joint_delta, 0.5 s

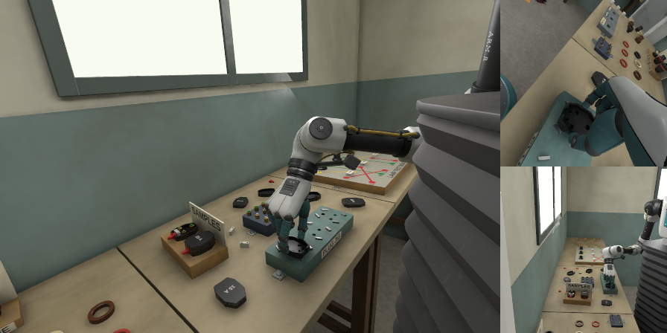R joints -14 16 116 45 -78 -53, 313 -202 55, 0 0 -100, 50 86 0, 27, tips 15 18 124, 15 75 125, 6 45 63, -10 42 56, -22 42 51. Torso joints 455. Base. Camera 276 250 375, 24 -92 -30, -97 -22 -9

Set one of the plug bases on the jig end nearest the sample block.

R500507517503491514485t501520496i502481496m500500500r500500500l501500500 B500500500
